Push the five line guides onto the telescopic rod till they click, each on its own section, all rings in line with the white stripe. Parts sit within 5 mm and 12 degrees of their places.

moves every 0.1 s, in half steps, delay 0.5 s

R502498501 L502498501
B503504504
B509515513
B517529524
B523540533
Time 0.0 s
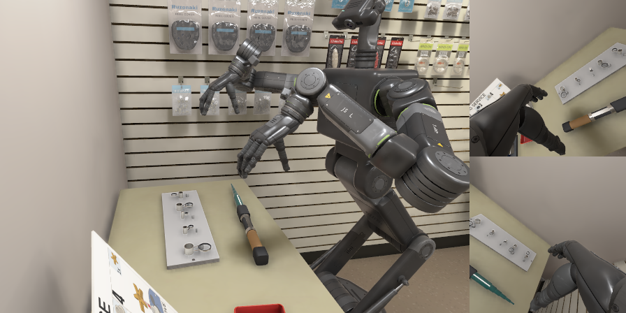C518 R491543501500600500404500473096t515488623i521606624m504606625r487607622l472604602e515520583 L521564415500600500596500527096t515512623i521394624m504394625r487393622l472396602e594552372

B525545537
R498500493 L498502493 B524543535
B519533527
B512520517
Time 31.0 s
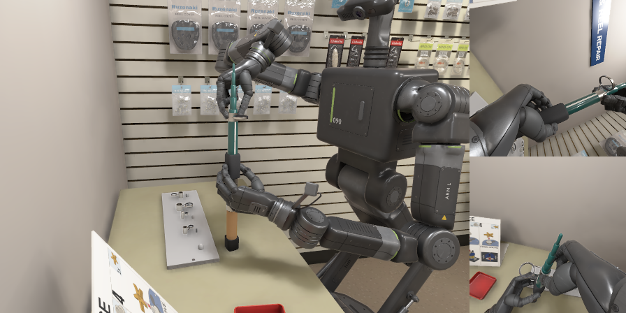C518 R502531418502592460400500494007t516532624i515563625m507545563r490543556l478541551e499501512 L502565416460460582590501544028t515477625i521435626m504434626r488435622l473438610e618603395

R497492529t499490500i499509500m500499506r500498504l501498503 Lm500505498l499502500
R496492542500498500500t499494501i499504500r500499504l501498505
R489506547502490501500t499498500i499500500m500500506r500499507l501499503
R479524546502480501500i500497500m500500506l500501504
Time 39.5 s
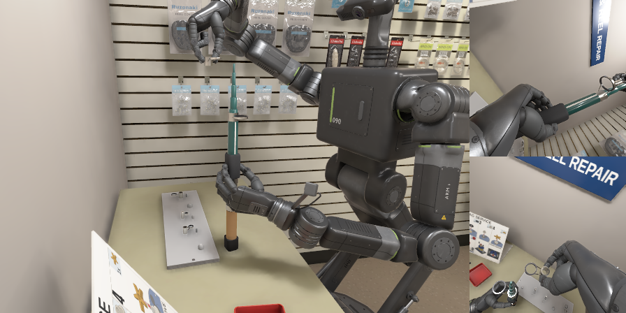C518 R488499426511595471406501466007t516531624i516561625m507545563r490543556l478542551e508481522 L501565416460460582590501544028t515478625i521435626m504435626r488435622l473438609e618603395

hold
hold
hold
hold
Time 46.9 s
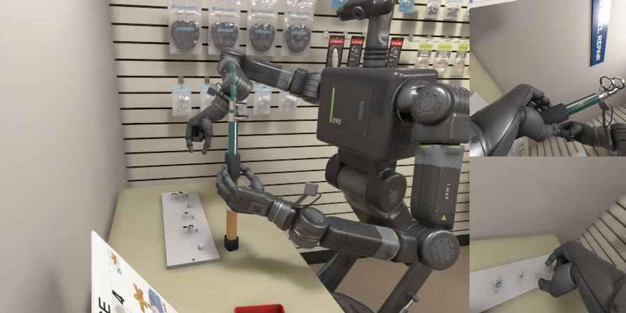C518 R474568462492597479413503549016t515525625i515569626m506543574r490541566l479539560e500503536 L501565416460460582590501544028t515478625i522435626m504435626r487436622l473439609e618603395

R462574556503536499500e495536491
R469568544503528499500
R478564532503522499500
R489550517502514501500
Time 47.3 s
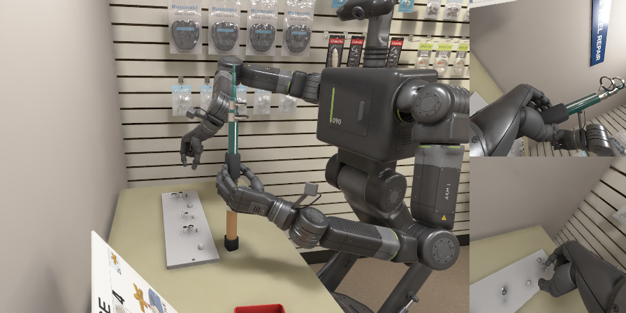C518 R466584474488598485430502571016t515525625i515569626m506543574r490541566l479539560e498512537 L501565416460460582590501544028t515478625i522435626m504435626r487436622l473439609e618603395

R498530506
R502512501
hold
hold
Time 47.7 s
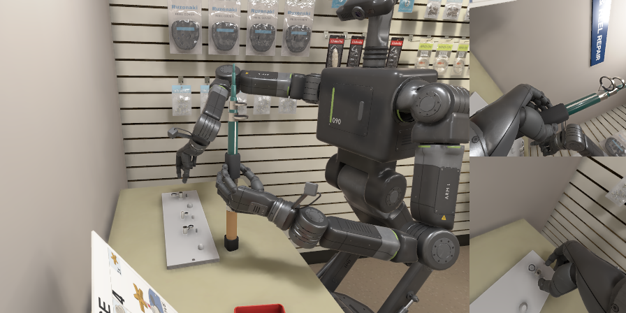C518 R458600486486599491450501587016t515525625i515569626m506543574r490541566l479539560e497520536 L501565416460460582590501544028t515478625i522435626m504435626r487436622l473439609e618603395

hold
hold
hold
R501498498
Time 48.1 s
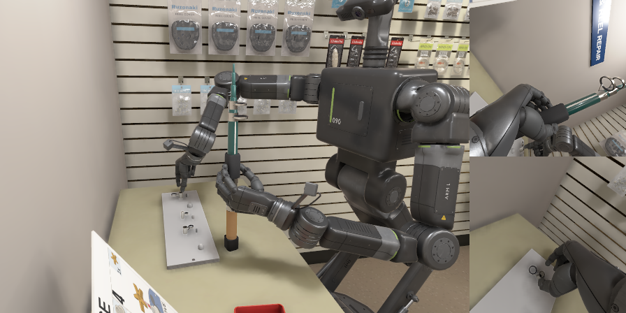C518 R456608488485599493456500590016t515525625i515569626m506543574r490541566l479539560e497525534 L501565416460460582590501544028t515478625i522435626m504435626r487436622l473439609e618603395

R502498496
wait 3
R503510499500502500500
R503524499t500504500i500497500
R501530498t500507500i500495500
R501528498i500494500
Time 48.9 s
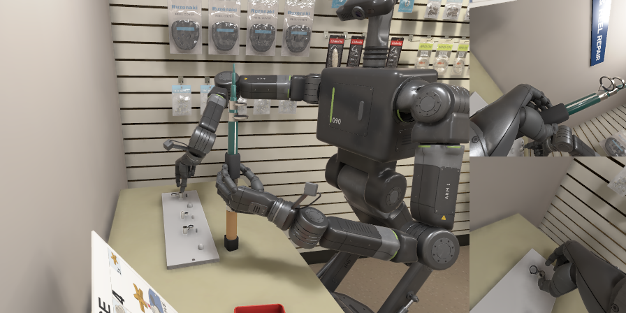C518 R456608488485599493455500590016t515525625i515569626m506543574r490541566l479539560e497525534 L501565416460460582590501544028t515478625i522435626m504435626r487436622l473439609e618603395

R503516499t500506500i500494500 Lt499478494i498515495m501505498l501501500
R502506501t500506500i500494500
Rt500506500i500494500
Rt500502499i500498499
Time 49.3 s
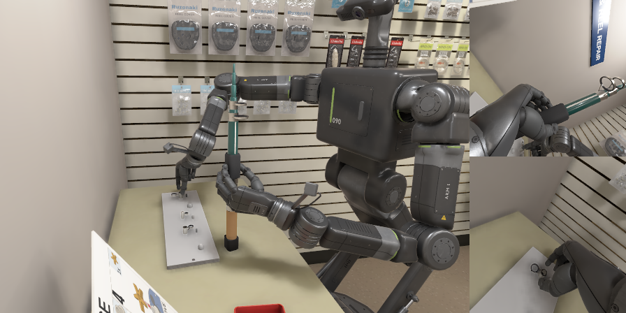C518 R456612488485599493456500590014t515526625i515568626m506543574r490541566l479539560e497527533 L501565416460460582590501544028t515478625i522435626m504435626r487436622l473439609e618603395

Rt501506498i501494498m500500499r500500499l500500499
Rt501510496i502490496m500500497r500500497l500500497 Li500514496
Rt501511496i502489496
Rt501511497m500500497r500500497
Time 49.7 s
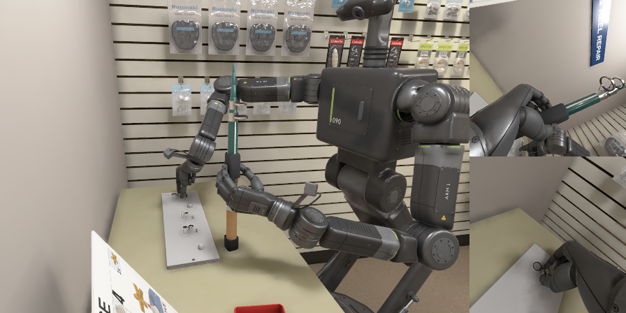C518 R456615488485599493456500590004t515533625i515562626m506543574r490541566l479539560e496529532 L501565416460460582590501544028t515478625i520435626m505435626r487436622l473439609e618603395

Rt501511497m500500497r500500497l501501497
Rm500500497
Rt501512496i501490497m500500497r500500497
Rm500500497r500500497l500500498
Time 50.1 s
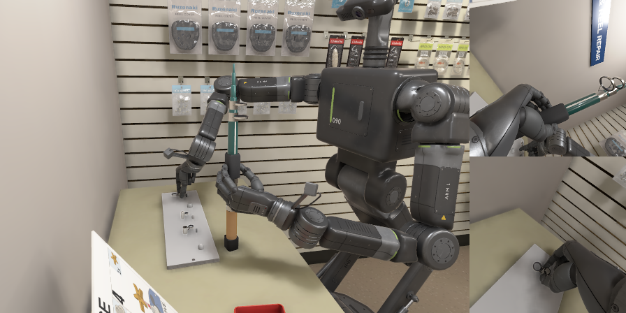C518 R456615488485599493456500590002t515534624i516560625m506543573r490540564l479539558e496529532 L501565416460460582590501544028t515478625i520435626m505435626r487436622l473439609e618603395

R503496499m500500497l500500498
R503486499i502488497m500500497r500501497l500500498e499486497
R501470498 Ll499501499
R496446488500496500500t502511497i502488496m500500497l500501499
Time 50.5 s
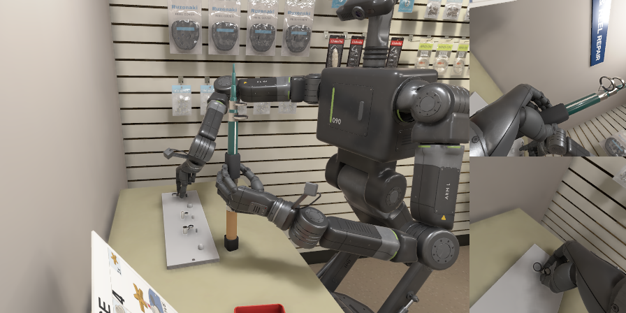C518 R456615488485599493456500590002t515534624i516560625m506543569r490540561l479540555e497529532 L501565416460460582590501544028t515478625i520435626m505435626r487436622l473439609e618603395

R492428473500492500500
R486414455500486500500m500501498r499501499l500501499
R485410442500482500500e499452476
R483406435500478500500
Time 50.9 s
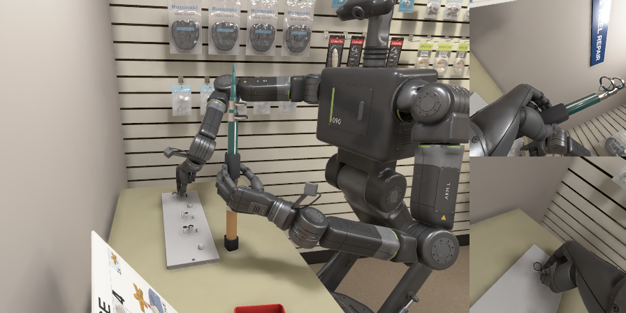C518 R456613488485599493456500590002t515535624i516560626m507544566r491541558l479540552e496528532 L501565416460460582590501544028t515478625i520435626m505435626r487436622l473439609e618603395

R484406433500476500500
R486404434499476502500
R490404435499476502500
R494404435499474502500e508452471
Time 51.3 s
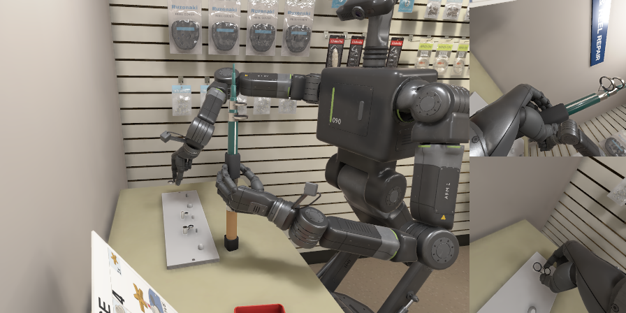C518 R454598481486599492450500586002t515534624i516560625m507544563r490542556l479541551e496522532 L501565416460460582590501544028t515478625i520435626m505435626r487436622l472439609e618603396

R496404436499472502500e510452471
R501404435499472502500e511454472
R504402437500472500500
R511402437500470500500 Lr501503499l501500500
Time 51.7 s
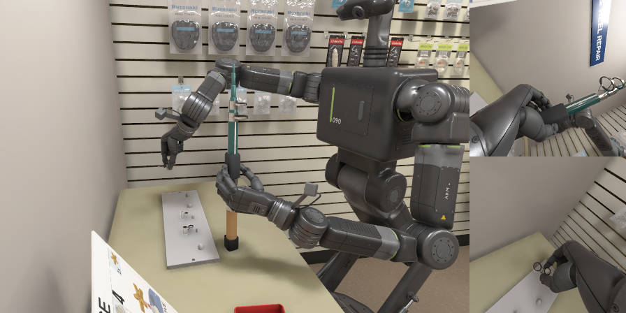C518 R450578467487599489436500577003t515534624i516560625m507545563r490542556l478541551e497512525 L501565416460460582590501544028t515478625i520435626m505435625r487436622l472439609e618603396

R514404439499468502500
R520404441499468502500
R526404442499468502500e520458478
R535406445499466502500e521456480
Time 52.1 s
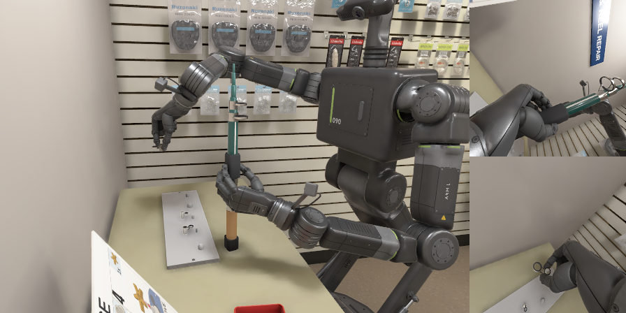C518 R450559453489598487422500562003t515534624i516560625m507545563r490542556l478541551e498503519 L501565416460460582590501544028t515478625i520435626m505435625r487436622l472439609e618603396

R544408446499464502500e519462484
R551408450497464501500e520464489
R558414454498464499500e520466489
R566418460499462502500e520466493
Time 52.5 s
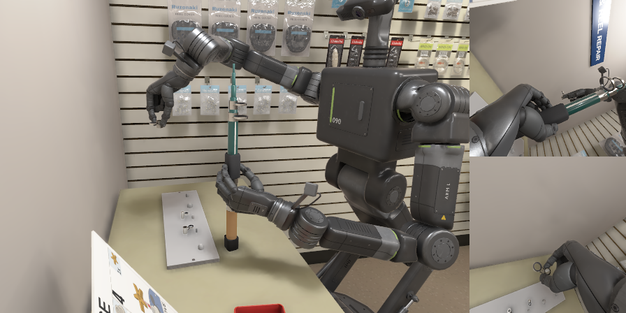C518 R454536438492598484408499540003t515534624i516560625m507545563r490542556l478541551e502492512 L501565416460460582590501544028t515478625i520435626m505435625r488436622l473439609e618603396

R575422464499462502500e520468498
R584428469499462502500e519470501
R590434474500462500500e518472503
R596440481500462500500
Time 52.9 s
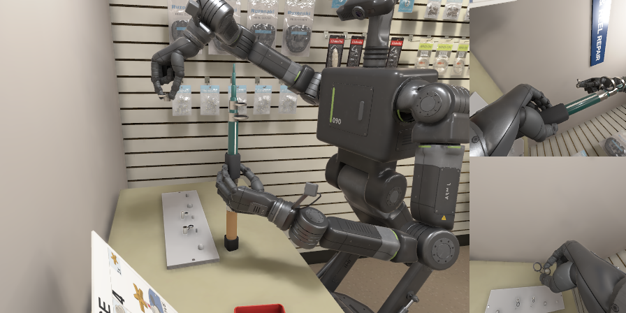C518 R462519428495598482402499517003t515534624i516560625m507545563r490542556l478541551e506486510 L501565416460460582590501544028t515478625i520435626m505435626r488436622l473439609e618603396

R597450486498464499500
R585466492498470499500
R569482496500476500500
R540498497500486500500
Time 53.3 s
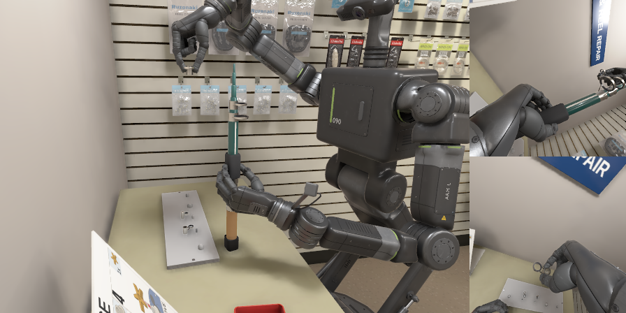C518 R479503421499598481401497489003t515534624i516560625m507545563r490542556l478541551e510479509 L501565416460460582590501544028t515478625i520435626m505435625r488436622l473439609e618603395

R516508498
R502508501
Lm499505498r500502499l499500500
hold
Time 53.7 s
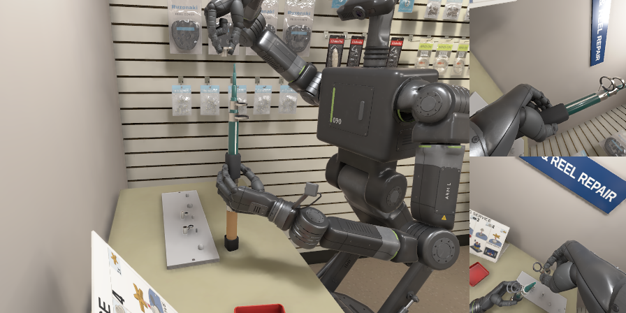C518 R498494418504598481406497466003t515534624i516560625m507545563r490542556l478541551e513475510 L502565416460460582590501544028t515478625i520435626m505435626r488436622l473439609e618603396

hold
hold
hold
hold
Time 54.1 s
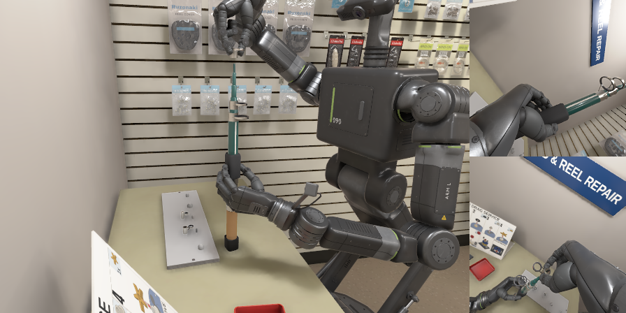C518 R502496417504598482408497462003t515534624i516560625m507545563r490542556l478541551e513475510 L502565416460460582590501544028t515478625i520435626m505435626r488436622l473439609e618603396

R501500503
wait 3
R500504500503498499500
R500512500503496499500
R502518501503496499500
R502524501e496504505
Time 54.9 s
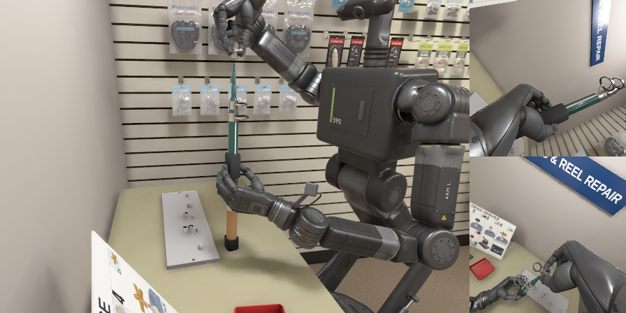C518 R502496418505598481408497462003t515534624i516560625m507545563r490542556l478541551e512475511 L502565416460460582590501544028t515478625i520435626m504435625r488435622l472438609e618603396

R500534500e493510508
R499544502e488516508
R499550502e486518507
R500546500
R502540501
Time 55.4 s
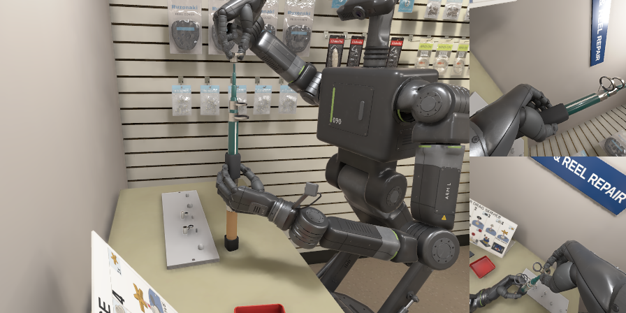C518 R502498418506598483408498460003t515534624i516560625m507545563r490542556l478541551e512476511 L502565416460460582590501544028t515478625i520435626m504435625r488435622l472438609e618603396

R502532501
R501524503
R499520502
R500510500
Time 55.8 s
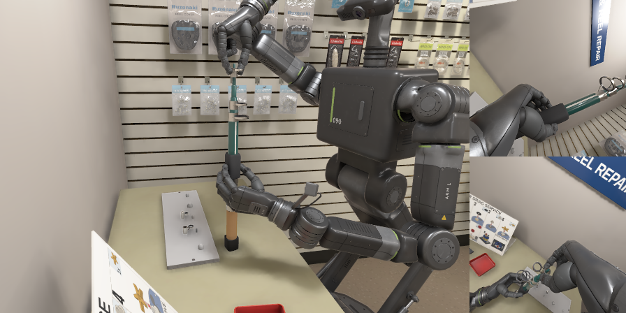C518 R502507418506598483408499460003t515534624i516560625m507545563r490542556l478541551e510479512 L502565416460460582590501544028t515478625i520435626m504435625r488435622l472438609e618603396

hold
hold
hold
hold
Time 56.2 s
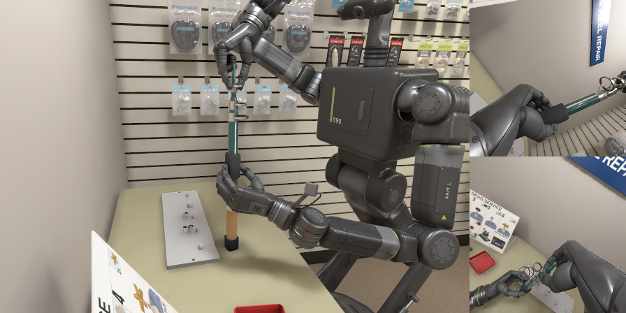C518 R502515418506598483408499460003t515534624i516560625m507545563r490542556l478541551e507482513 L502565416460460582590501544028t515478625i520435626m504435625r488435622l472438609e618603396

R501500503500498500500
Rt502509497i501492497r500501500l500501500
R500502500500498500500t500503499i500497499l500501500
Rt500499500i500501500r500499500l500499500
Rt500499500i500501500r500499500l500499500
Rt500498500i500502500
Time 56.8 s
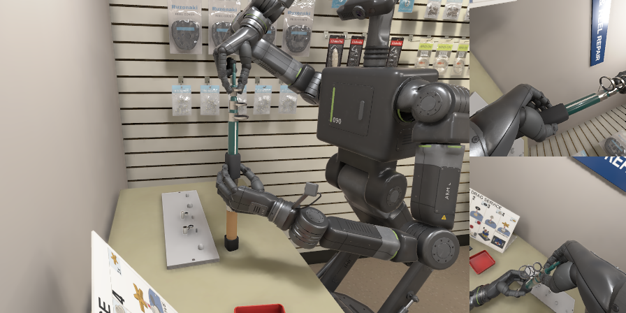C518 R502516417506598483408499460003t515534624i516560625m507545563r490542556l478541551e507483513 L502565416460460582590501544028t515478625i520435626m504435625r488435622l472438609e618603396

Rt500498500i500502500
Rt500494500i500505500m500500502r500500501l501500501
R502496501t500493500i500506500m500497504r500499502l501498503
R503492499m500499507r500499506l501499505
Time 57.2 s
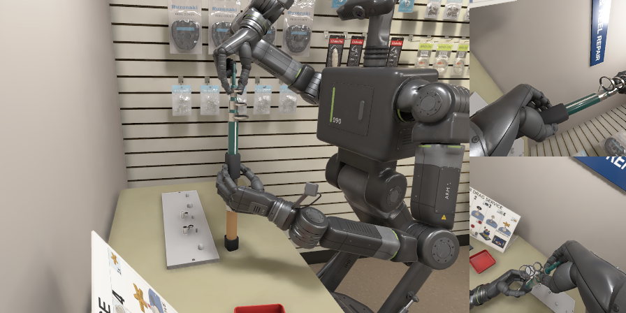C518 R502517417506598483409499459004t515533624i515561625m507545563r490542556l478542551e507483513 L502565416460460582590501544028t515478625i520435626m504435625r488435622l472438609e618603396

R500482494504500502500m500500506r500499504
R499474487509500504500m500501506r500500503l500500502
R495476481516498504500m499501505r500500502l500500502
R490482477519498506500r500500502
R485490479513498505500m499500503r500500502
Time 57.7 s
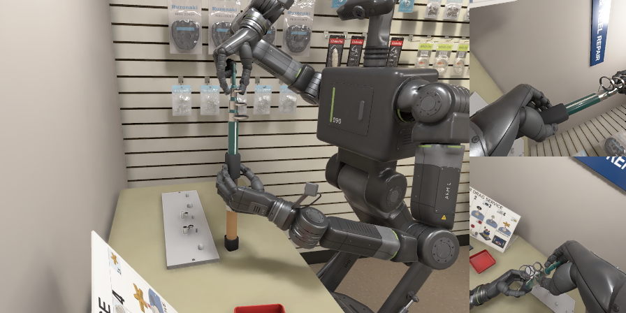C518 R502516417506598484409499459013t515527625i516567625m507543566r490541558l478540553e507483513 L502565416460460582590501544028t515478625i520435626m504435625r488435622l472438609e618603396

R483496484506500502500i499500500m500500502r500500502l500500502 Lm501505498r500501500
R487500495m500500501r500500502
Rr500500502
Rl501500501
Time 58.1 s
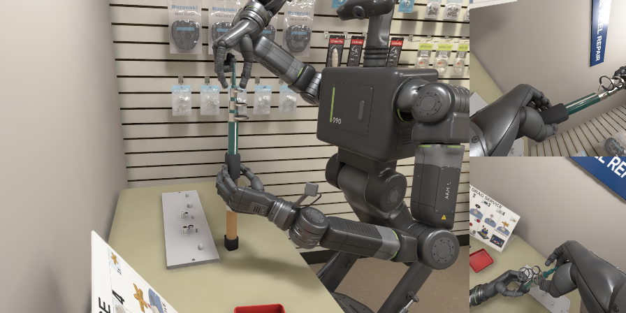C518 R501513415504599490409500458016t515525624i516569625m506543572r490540562l478539556e509480508 L502565415460459582590501544028t515478625i520435626m504435625r488435622l472438609e618603396

Rr500500501
hold
hold
R499502502
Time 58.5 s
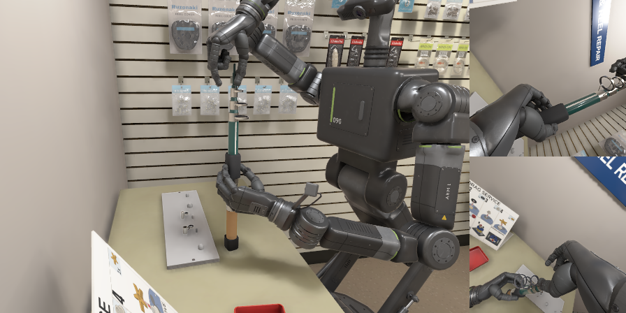C518 R498512412503600496409501458016t515525624i515569625m506543575r490540564l478539559e511480502 L502565416460459582590501544028t515478625i520435626m504435625r488435622l472438609e618603396

R497506501
R497508501502502501500
R500506500
R502504501500500500500
hold
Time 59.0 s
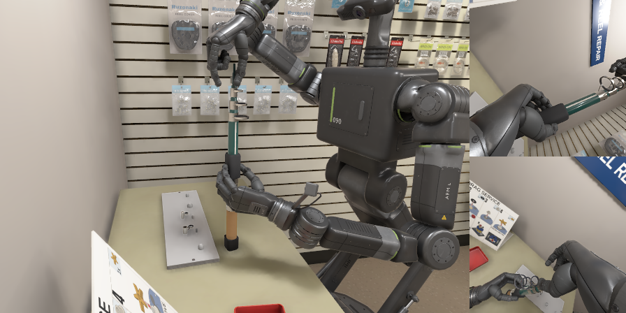C518 R498512412502600496409500458016t515525624i515569625m506543575r490540566l479539559e511480502 L502565416460459582590501544028t515478625i520435626m505435625r488435622l472438609e618603396

R501502503
hold
hold
hold
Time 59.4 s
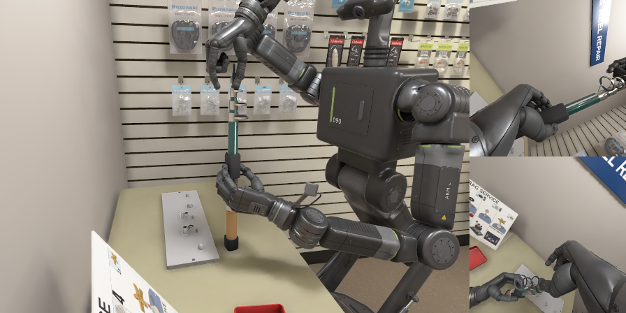C518 R498513411502600497409500459016t515525624i515569625m506543575r490540566l479539559e511480501 L502565416460460582590501544028t515478625i520435626m505435625r488435622l472438609e618603396

hold
R500506500t499500500
R500510500e501498503
R499514502
R499520502
R497524501
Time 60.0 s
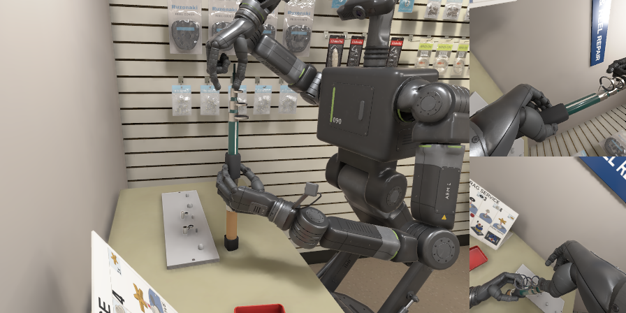C518 R498513412502600497409501458016t515525624i515569625m506543575r490540566l479539559e511480501 L502565416460460582590501544028t515478625i520435626m505435625r488435622l472438609e618603396

R497528501t500498501
hold
Rt500496501
hold
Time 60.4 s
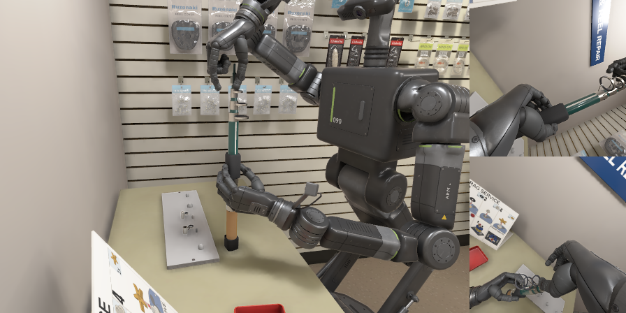C518 R498514412502600496409501458015t515526624i515569625m506543575r490540566l479539559e511480502 L502565416460460582590501544028t515478625i520435626m504434625r488435622l472438609e618603396

hold
Rt499495502
hold
Rt499494502
hold
Rt498493502
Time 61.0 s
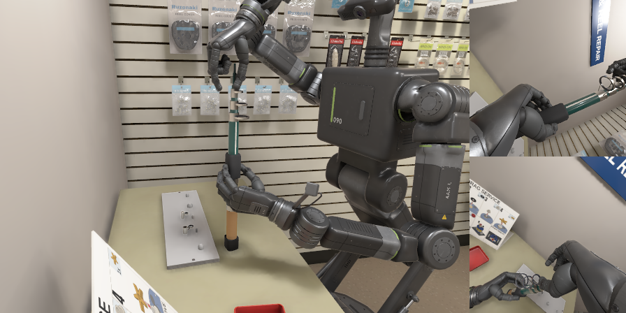C518 R498514412503600496409501458014t516527623i515569625m506543575r490540566l479539559e511480502 L502565416460460582590501544028t515477625i520435626m504434626r487435622l472438609e618603396

R496520498
R496510498
R496490498
R498466499
R499440502t500499500
R501428503t501503499
R499430508t501504499e523472496
R496436516
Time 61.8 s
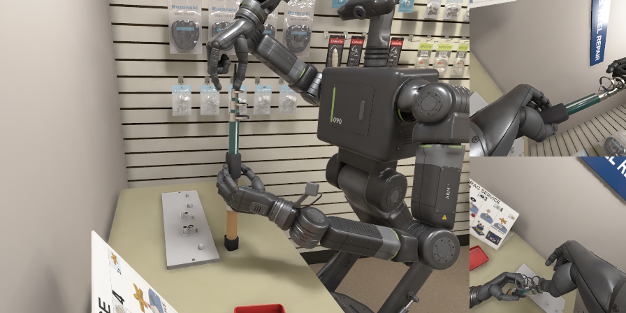C518 R498514412503600496409501458016t514525625i515569625m506543575r490540566l479539559e511480502 L502565416460460582590501544028t515478625i520435626m505434625r487435622l472438609e618603396

R486458535
R474480552500496500500t501503500i500498500
R469516554500488500500t501506499i501495499m500500499
R469546544498480499500t500502500i500498500
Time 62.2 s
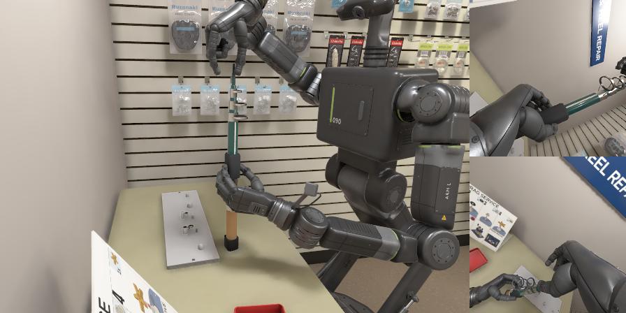C518 R498504412502600497409501458020t514522625i515569625m506543575r490540566l479539559e514477500 L502565416460460582590501544028t515478625i520435626m505434625r488435622l472438609e618603395

R474574526499472497500e460548555
R477592514501466498500e460558546
R477602508501462498500e461566542
R478600506498462499500m500500501
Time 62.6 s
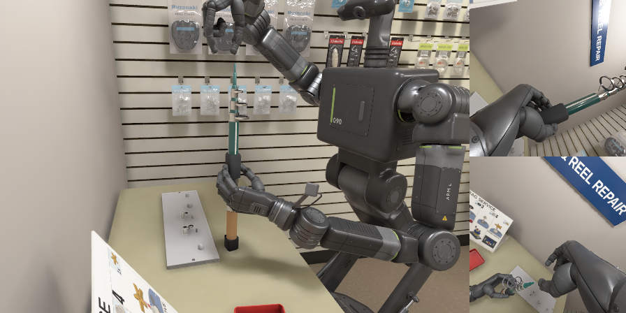C518 R495495418502600497410500457016t515525625i515569625m506543575r490540566l479539559e515474505 L502565416460460582590501544028t515478625i520435626m505434625r488435622l472438609e618603395

R480600507498462499500
R480598507499462497500
R477600508499462497500
R480598507498462499500e484566524
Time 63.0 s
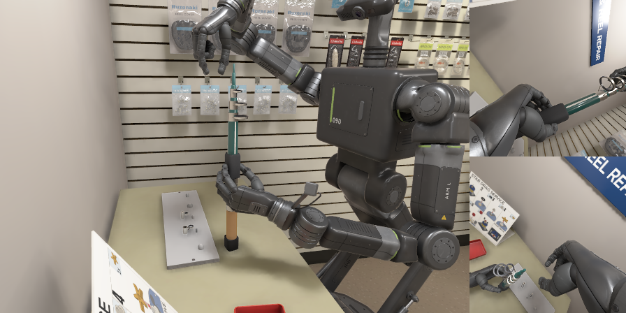C518 R489509424504600497419501441013t515527625i515567625m506543574r490540566l479539559e506484516 L502565416460460582590501544028t515478625i520435626m505434625r488435622l472438609e618603395

R480600507498462499500e487566521
R480598507498462499500e489568511
R477600508501462498500e493568508
R477598508500462500500e494564498
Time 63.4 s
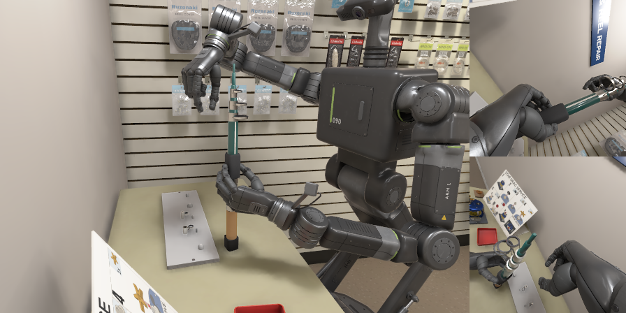C518 R484531426506600498439502421013t515527625i515567626m506543574r490540566l479539559e500499523 L502565416460460582590501544028t515478625i520435626m505434625r488435622l472438609e618603395

R480598507498462499500e497566497
R480598507498462499500e499566491
R480598507498462499500e501564481
R481598505498462499500
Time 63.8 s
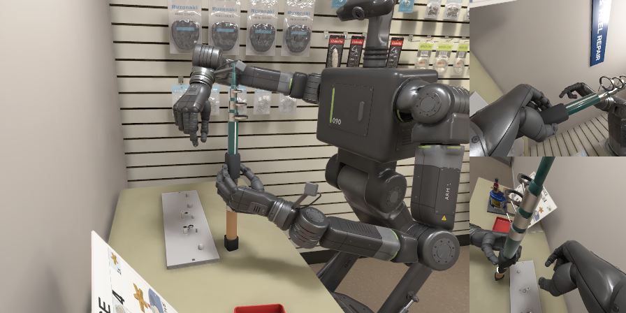C518 R480552427507600499464501407013t515527625i515567626m506543574r490540566l479539559e496514527 L502565416460460582590501544028t515478625i520435626m505434625r488435622l472438609e618603395

R480600507500462500500
R480598507500462500500
R482592506500468500500
R488580504499476502500
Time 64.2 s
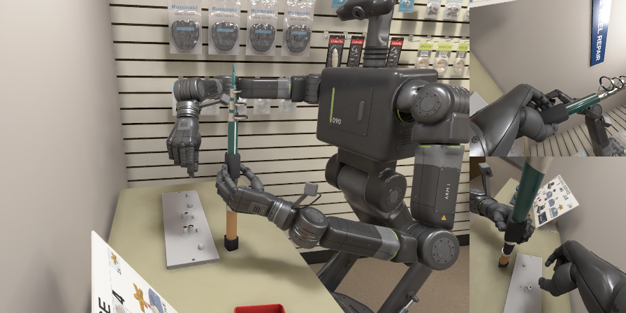C518 R475573429509600500491501400013t515527625i515567626m506543574r490540566l479539559e496527526 L501565416460460582590501544028t515478625i520435626m505434625r488435622l472438609e618603395

R495558502499486502500
R499534502
R500514500
hold
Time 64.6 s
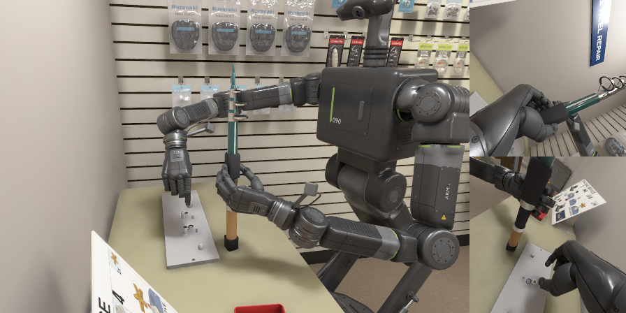C518 R471595430510600502518500402013t515527625i515567626m506543574r490540566l479539559e497541519 L501565416460460582590501544028t515478625i520435626m505434625r488435622l472438609e618603395

hold
hold
Li500515495m499505499r500503499l501501500
hold
